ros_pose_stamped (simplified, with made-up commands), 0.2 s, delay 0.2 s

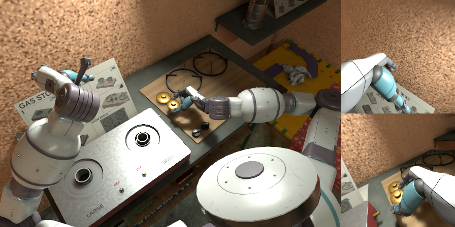R 720 -109 64, 36 65 -67, 88 -48 0, 33, tips 22 21 153, 21 95 154, 8 54 86. L 738 279 412, 70 -38 -61, -55 -83 -11, 119, tips 21 13 152, 30 -130 154, 6 -130 154. Camera 64 254 1013, 52 -27 -81, -44 -90 2
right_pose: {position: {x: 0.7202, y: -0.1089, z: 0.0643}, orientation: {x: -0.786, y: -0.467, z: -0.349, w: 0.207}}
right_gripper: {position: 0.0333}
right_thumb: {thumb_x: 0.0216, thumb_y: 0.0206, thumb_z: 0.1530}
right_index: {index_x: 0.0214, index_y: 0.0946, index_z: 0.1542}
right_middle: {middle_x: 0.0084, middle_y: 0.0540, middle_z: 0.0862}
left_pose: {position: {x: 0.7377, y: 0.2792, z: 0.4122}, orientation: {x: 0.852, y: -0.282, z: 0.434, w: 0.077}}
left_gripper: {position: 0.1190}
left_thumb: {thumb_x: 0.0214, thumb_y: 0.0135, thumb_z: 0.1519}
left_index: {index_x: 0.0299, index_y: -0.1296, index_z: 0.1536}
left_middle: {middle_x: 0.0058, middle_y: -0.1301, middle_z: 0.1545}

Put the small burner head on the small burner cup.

right_pose: {position: {x: 0.6793, y: -0.0345, z: 0.1126}, orientation: {x: -0.736, y: -0.542, z: -0.327, w: 0.240}}
right_gripper: {position: 0.0185}
right_thumb: {thumb_x: 0.0225, thumb_y: 0.0326, thumb_z: 0.1514}
right_index: {index_x: 0.0228, index_y: 0.0822, index_z: 0.1525}
right_middle: {middle_x: 0.0084, middle_y: 0.0542, middle_z: 0.0803}
left_pose: {position: {x: 0.7375, y: 0.2800, z: 0.4120}, orientation: {x: 0.852, y: -0.282, z: 0.434, w: 0.077}}
